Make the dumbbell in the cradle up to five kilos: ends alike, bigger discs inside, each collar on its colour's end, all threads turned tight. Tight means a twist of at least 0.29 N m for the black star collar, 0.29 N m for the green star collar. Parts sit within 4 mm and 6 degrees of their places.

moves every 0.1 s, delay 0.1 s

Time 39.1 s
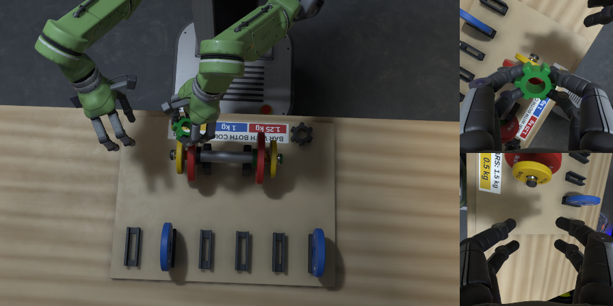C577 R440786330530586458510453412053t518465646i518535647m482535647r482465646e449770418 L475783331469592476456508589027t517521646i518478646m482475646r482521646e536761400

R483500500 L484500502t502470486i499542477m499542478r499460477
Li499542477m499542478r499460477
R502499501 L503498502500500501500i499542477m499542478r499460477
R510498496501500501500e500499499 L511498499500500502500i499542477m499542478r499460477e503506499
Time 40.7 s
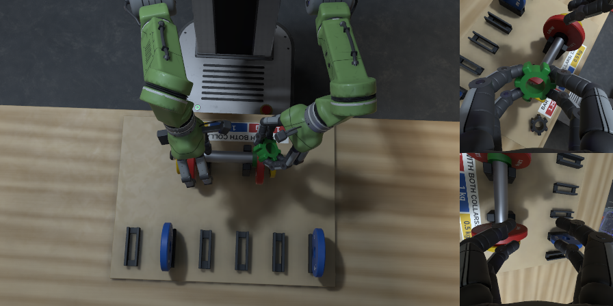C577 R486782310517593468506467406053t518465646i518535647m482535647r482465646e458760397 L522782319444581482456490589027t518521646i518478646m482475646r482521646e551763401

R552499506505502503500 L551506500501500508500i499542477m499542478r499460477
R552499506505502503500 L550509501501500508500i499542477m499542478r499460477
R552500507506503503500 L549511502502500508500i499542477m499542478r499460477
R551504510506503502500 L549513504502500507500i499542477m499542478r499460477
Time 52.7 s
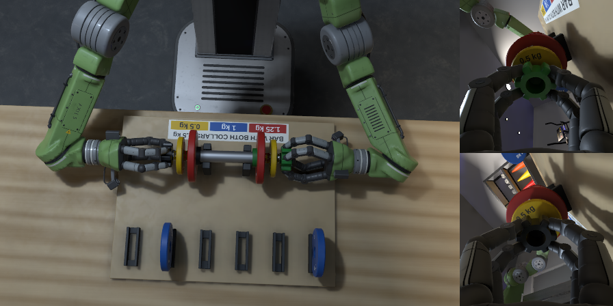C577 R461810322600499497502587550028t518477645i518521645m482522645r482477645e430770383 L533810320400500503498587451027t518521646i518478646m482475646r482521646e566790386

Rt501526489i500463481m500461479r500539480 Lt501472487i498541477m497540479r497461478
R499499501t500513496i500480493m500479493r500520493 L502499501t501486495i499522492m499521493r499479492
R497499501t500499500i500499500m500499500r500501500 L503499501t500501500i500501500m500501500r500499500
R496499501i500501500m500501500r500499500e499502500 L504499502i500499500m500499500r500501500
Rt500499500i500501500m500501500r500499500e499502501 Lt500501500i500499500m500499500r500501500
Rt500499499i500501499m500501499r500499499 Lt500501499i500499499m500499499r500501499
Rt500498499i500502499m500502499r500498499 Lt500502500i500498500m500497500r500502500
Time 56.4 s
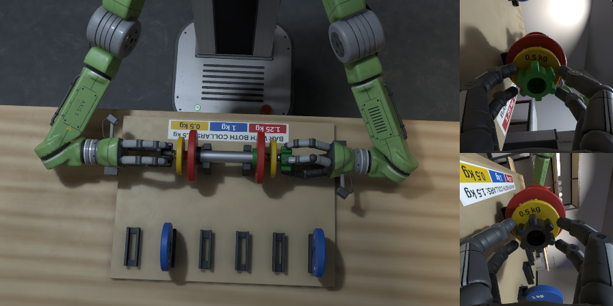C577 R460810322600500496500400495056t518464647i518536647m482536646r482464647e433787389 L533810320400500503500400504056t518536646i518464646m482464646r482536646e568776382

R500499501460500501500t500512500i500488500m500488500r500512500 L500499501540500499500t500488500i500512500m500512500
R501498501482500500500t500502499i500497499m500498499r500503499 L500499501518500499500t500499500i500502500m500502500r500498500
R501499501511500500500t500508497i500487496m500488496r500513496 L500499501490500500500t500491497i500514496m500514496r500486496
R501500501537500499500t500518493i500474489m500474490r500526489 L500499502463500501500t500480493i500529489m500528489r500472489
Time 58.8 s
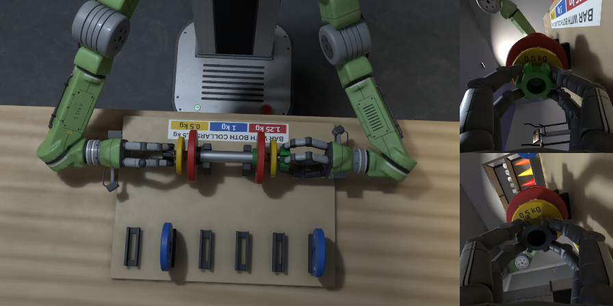C577 R462810322600500497501594535030t518476645i518522645m482525645r482479645e430770383 L532810320400500504499594465031t518523646i518476646m482478645r482523646e565792387

Rt500499500i500501500m500501500r500498500 Lt500502500i500499500m500499500r500502500
Rt500498500i500503500m500502500r500497500 Lt500503500i500498500m500498500r500502500
R500499501485501500500t501490500i500511500m500509500r500489500 L500500501514500500500t500510500i500491500m500489500r500509500
R500499501463500501500t501488501i500513501m500511501r500489501 L500500501537500499500t500509501i500490500m500486501r500512500
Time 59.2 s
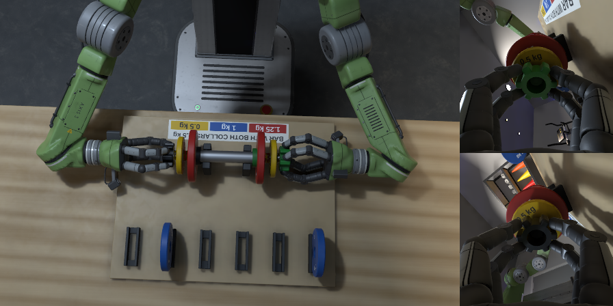C577 R461810322600499497502587550035t518473646i518525645m482527646r482476645e431775385 L532810320400501504499587451037t518526646i518473646m482475646r482527646e565792387

R500499502450500502500t501492501i500512501m500507501 L500499501551500499500t500508501i500492500m500486500r500509500
R500499501445500501500t500498501i500505501 L500499501554500499500m500493500r500504500
R500500501445500501500i500501500 L500499502554500499500i500499500m500499500
R500499501445500501500i500499500r500499500 L500500502555500498500m500503500
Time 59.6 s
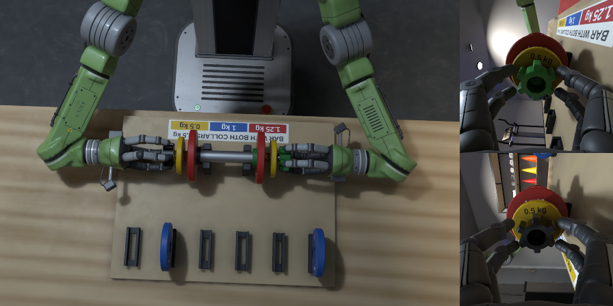C577 R461810322600500497500599484058t519463646i518537647m482536647r482465646e432779387 L532810320400500504500599516055t518535647i518464646m482461646r482536646e565790386

R500499501446500502500 L500500501555500498500
R500499501445500502500i500499500 L500499501555500499500
R500500501445500501500 L500499501555500499500
R500500501445500501500 L500499501554500499500
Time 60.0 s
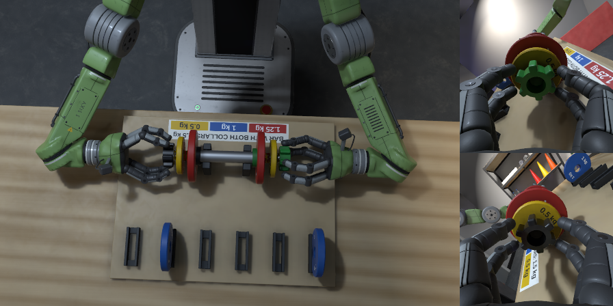C577 R461810322600500497497554416056t518464647i518537647m482536647r482465646e433784388 L532810320400500504503554584056t518536647i518464646m482463646r482536646e566787385

R500499501445500501500 L500499501555500498500
R500499501446500501500 L500499501555500498500
R500499501446500502500 L500499501554500499500
R500499501445500502500 L500500501554500499500
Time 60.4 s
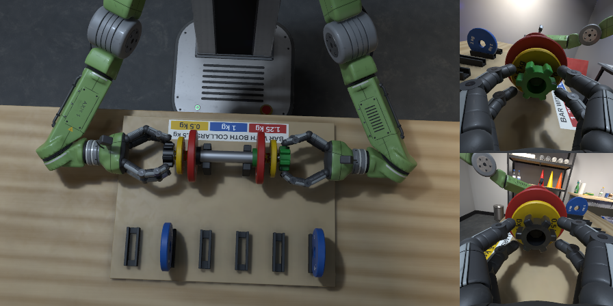C577 R461810322600500497497474403056t518464647i518536647m482536647r482465646e433787389 L532810320400500503503473596056t518536647i518464646m482464646r482536646e566782384

R500499501445500501500 L501500501554500498500
R500499501445500501500 L500499501555500498500
R500500501445500502500 L500499501555500498500
R500499501445500502500t500501500 L500499502555500499500t501499500
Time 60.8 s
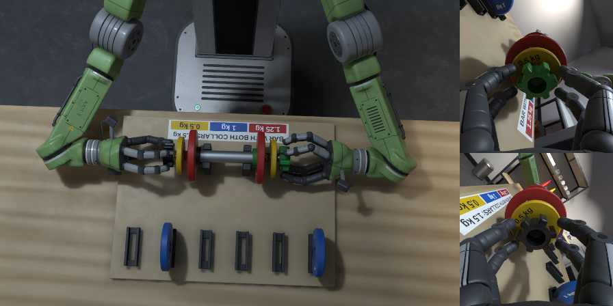C577 R461810322600500496499407464056t518464647i518536647m482536647r482465646e434791391 L532810320400500503501406535056t518536647i518464646m482464646r482536646e568775381

R500499502445500501500t500506500i500494500m500494500r500506500 L500499502554500499500t501494500i500506500m500506500r500494500
R500500502445500501500t500512500i500488500m500488500r500511500 L500499501554500498500t500488500i500512500m500511500r500489500
R500500501460500501500t500512500i500488500m500488500r500512500 L500499500540500498500t500488500i500512500m500512500r500488500
R500499501482500501500t500502500i500490500m500495500r500506500 L500499501518500499500t500494500i500506500m500510500r500490500
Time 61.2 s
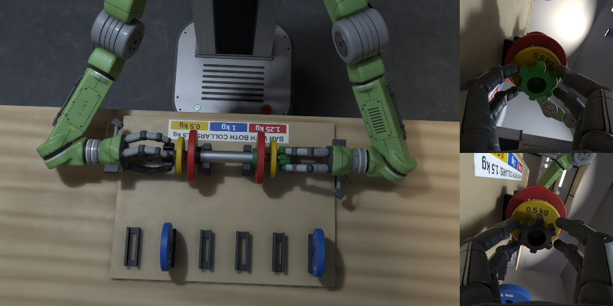C577 R461810322600500496501407536046t518469647i518532647m482532647r482469646e434792391 L532810320400500503499407464046t519531647i518468647m482468646r482532646e568770379

Rt500497500i500495500m500501500r500504501 Lt500496500i500499500m500504500r500496500
R500499501t500508498i500491498m500490497r500508498 Li500502499m500501500r500499500
Rt500521493i500476490m500473490r500524491 Lt500489496i500516495m500512496r500487496
Rt500532486i500463480m500459480r500538480 Lt500483494i500525492m500522492r500478492
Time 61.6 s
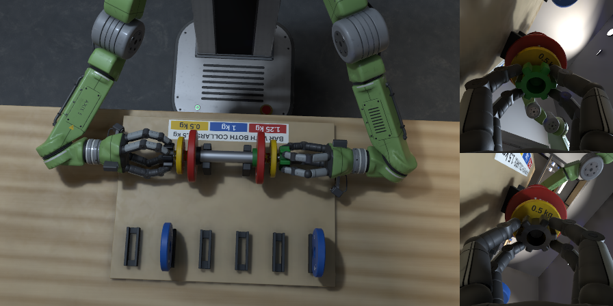C577 R461810322600500496502414550035t518473647i518524647m482527647r482476647e434792391 L532810320400500503498414449035t518524647i518473647m482475646r482525647e568770379

R500499501514500500500i500462480r500538480 L500500501485500501500t500485494i500522493m500520493e498511504
R500499501537500499500t500525489i500466483m500465483r500533483 L500500501463500501500t500485494i500522493m500520493r500478492
R500499501551500498500t501523491i500470486m500468486r500530486 L500499501449500501500t500484494m500520493r500478492
R500499501555500498500t501522491i500471487m500469486r500528487 L500500501445500502500t500483494i500523492m500521492r500476491
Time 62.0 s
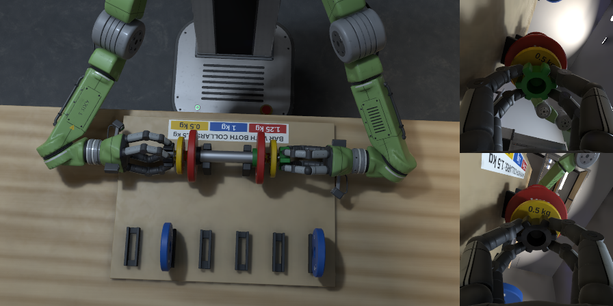C577 R462810322600500496501401516028t518477646i518521645m482524646r482479645e434792391 L532810320400500503499401483030t518522646i518476646m482478646r482524646e567776382

R500499501555500499500t501521492i500472488m500470487r500527488 L500500501445500502500r500478492
R500499501555500499500t501520492i500473488m500471488 L500500501445500502500t501484494i500522493m500520493
R500499501555500498500i500474489r500526489 L500500501445500502500t501485494i500521493m500519493r500479492
R500499501555500498500t501520493m500472489 L500500501445500501500
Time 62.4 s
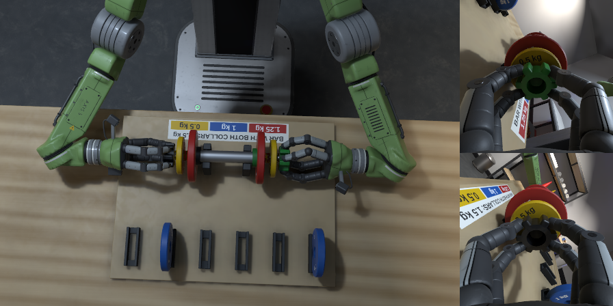C577 R462810322600501497498422437029t518477646i518522646m482524646r482478646e434790390 L532810320400499503502422562030t518522646i518476646m482478646r482524646e566781384

R500499501555500498500 L500500501445500501500t500486495i500520494m500518494r500480493
R500499501555500498500 L500500501445500502500
R500499501554500499500 L500500501445500502500
R500499501554500499500t500519493i500475490m500473489r500524490 L500500501445500501500
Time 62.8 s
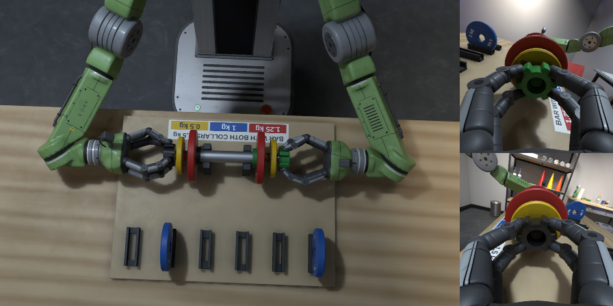C577 R462810322600500497497495400029t518477646i518522646m482524646r482478646e434786389 L532810320400499503503494600030t518522646i518476646m482478646r482524646e565786386

R500499501555500498500 L500500501445501501500
R500499501555500498500 L500500501445501501500
R500499501555500499500t501518493i500476490m500474490 L500500501445500502500
R500499501555500499500 L500500501445500502500
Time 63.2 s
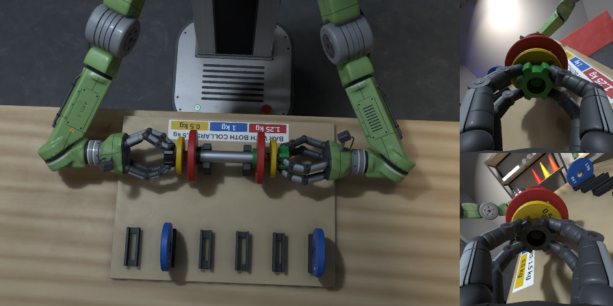C577 R462810322600500497498570429029t518477646i518522646m482524646r482478646e433781388 L531810320400500504502570571030t518522646i518476646m482478646r482524646e565789386

R500499501555501498500r500523491 L500500501445500501500i500519493m500517494r500481493
R500499501554501498500t501517494m500475490r500522491 L500499501445500501500t501487496i500518494r500482494
R500499501554500499500t500509497i500488496m500487496r500511496e498490495 L500499501445500501500t500494498i500509498m500508498r500491498e500501499
R500499501554500499500t499500500i500500501m500500501r500501500e499495497 L500499501445500501500t500500499i500500501m500500501r500500501e500497499
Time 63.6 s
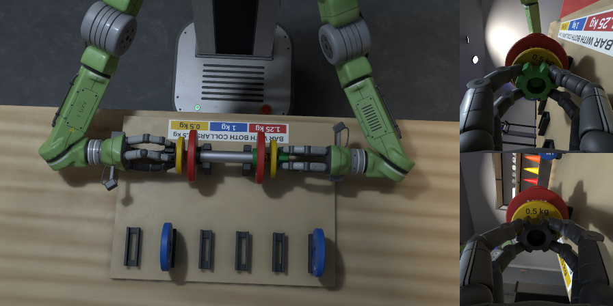C577 R462810322600499496501600495029t518477646i518522646m482524646r482478646e432777386 L531810320400500504500600506030t518522646i518476646m482478646r482524646e565791387

R500499501540500499500t500499500i500501500m500501500r500499500 L500500501460500501500t500501500i500499500m500499500r500501500
R500499501518500499500t500498500i500501500m500501500r500498500 L500500501482500500500t500501500i500498500m500498500r500501500
Rt501498500i500502500m500501500r500498500 Lt500502500i500498499m500498499r500502499
Rt500497500i500503500m500502500r500497500 Lt500503500i500498500m500497500r500503500
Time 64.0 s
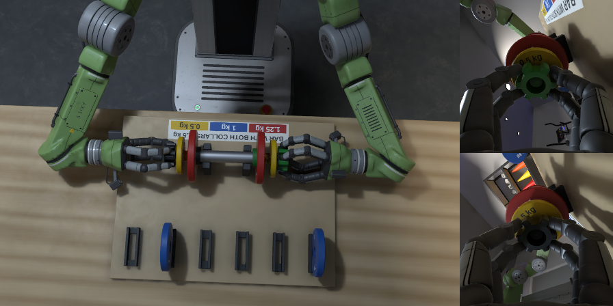C577 R462810322600499496502587550033t518474646i518524646m482527646r482477646e432775385 L531810320400500504498587451035t518524646i518473647m482476646r482526647e565791387

R500499501485500501500t501491500i500511500m500509500r500490501e500499499 L500499501515500500500t500510500i500492500m500491500r500510500e500505500
R500500501463500501500t500491500i500511500m500511500r500489501 L500499501537500499500t500510500i500490500m500490500r500510500
R500500501449500501500i500510500m500508500 L500499501551500499500t501508500i500493500m500491500r500507500
R500499501446500501500t500497500i500504500m500503500 L500499501554500499500m500494500
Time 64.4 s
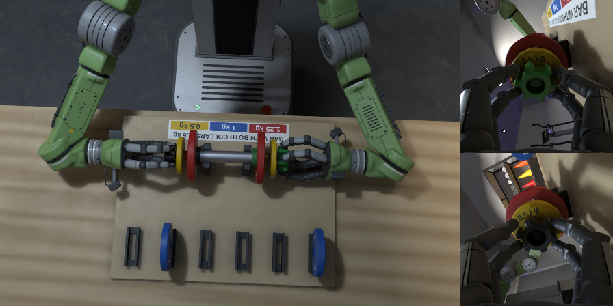C577 R462810322600499497501597525049t518467646i518532646m482533647r482469647e432775386 L531810320400500504499597475049t518532646i518467647m482468646r482533646e565792387

R500499502446500502500 L500499501554500498500m500498500
R500499501445500502500 L500499501555500498500t500501500
R500500501445500501500r500499500 L500500502555500499500
R500500501445500501500 L500500501555500499500
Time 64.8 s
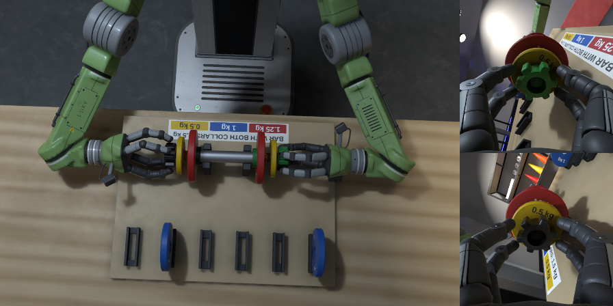C577 R462810322600500497498584446056t518464646i518536646m482537647r482465647e433781388 L531810320400500504502584555055t519535646i518464647m482464646r482535646e565789386

R500500501445500501500e501505501 L500499501555500499500e501496498
R500499501445500501500 L500499501555500499500
R500499501445500502500 L501499501554500498500
R500499501446500502500 L501499501554500498500
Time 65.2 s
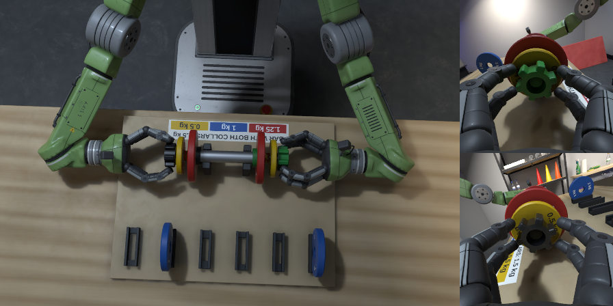C577 R462810322600500497497515401056t518464646i518536646m482537647r482464647e433784389 L531810320400499504504514599056t519536646i518464647m482464646r482535646e565787386

R500499501446500501500 L500499501554500499500
R500499501445500501500 L500500501555500499500
R500499501445500502500e500503500 L500499501555500498500e501492497
R500499501445500502500 L500499501555500498500
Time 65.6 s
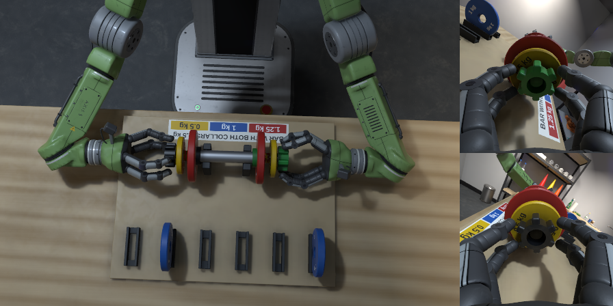C577 R462810322600500497498429429056t518464646i518536646m482536647r482464647e434788390 L531810320400499503503429570056t519536646i518464647m482464646r482535646e566782384

R500499501445500501500 L500499501554500498500
R500500501445500501500r500501500 L500499501554500499500i500501500
R500500501446500502500t500506500i500494500m500494500r500506500e500502500 L500499501554500498500t500494500i500506500m500506500r500494500e502491496
R500499501445500502500t500512500i500488500m500488500r500512500 L500499501555500498500t500489500i500512500m500511500r500489500
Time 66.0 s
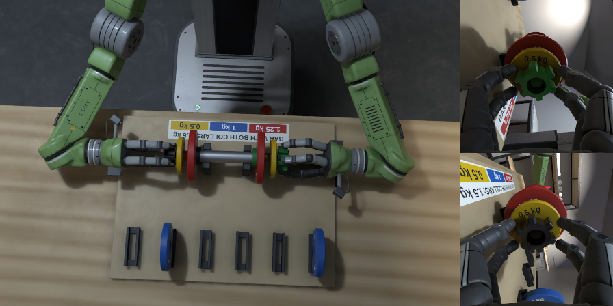C577 R462810322600500496500400505056t518464646i518536646m482536647r482465647e434790391 L531810320400500503500400494055t519536646i518464647m482464646r482535646e567777382

R501499502460500501500t500512500i500488500m500488500r500512500e500500500 L500500502540500499500t500488500i500512500m500512500r500488500e501495497
R501499502482500501500t500501500i500498500m500498500r500502500 L500499501517500500500t500497500i500503500m500504500r500497500
R501499501510500500500t500511496i500484495m500483495r500517494 L500499501489500500500t500494498i500511497m500510497r500489497
R500500501537500499500t500522491i500469486m500468486r500531485 L499499501463500501500t500484494i500526490m500524491r500474490
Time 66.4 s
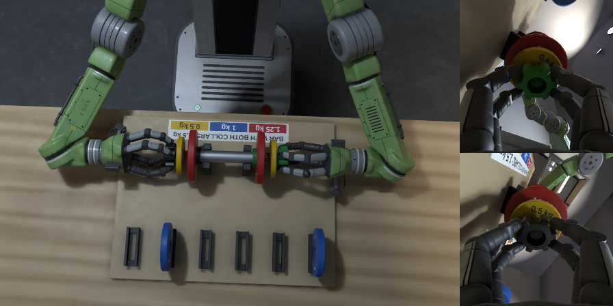C577 R463810322600501496502412548037t518473647i518526646m482528647r482474647e435790391 L531810320400500503499412452037t519526646i518473647m482474646r482527647e567776382

R500500501551500498500i500470487r500530486 L499499501449500501500t500474489i500539481m500536483r500462482
R500499501555500499500i500475489r500527488 L500500501445500501500t500474488i500539479m500536482r500461480
R499499501556500499500t501522491i500471487m500466484r500530486 L500500501445500502500i500538480
R499499501555500498500t501525490i500468484m500463482r500534483 L500499502445500502500t500476489i500536481m500533483r500464481
